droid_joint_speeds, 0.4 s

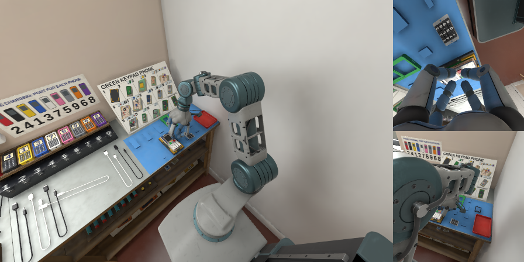R joints 84 -78 25 96 -38 55 -90, 471 -70 74, -1 36 -93, -44 84 32, 23, tips 0 -21 157, 20 0 157, 0 21 158, -21 0 158. Torso joints 479. Base. Camera 4 119 666, 54 -37 -76, -57 -82 0

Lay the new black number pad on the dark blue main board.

[0.00, 0.22, -0.11, 0.19, 0.30, -0.15, 1.13, 0.70, 0.000, -0.034, 0.000, 0.035, 0.000, 0.000, 0.000, 0.035, 0.000, -0.034, 0.000, 0.001, 0.000, 0.000, 0.000, 0.000]
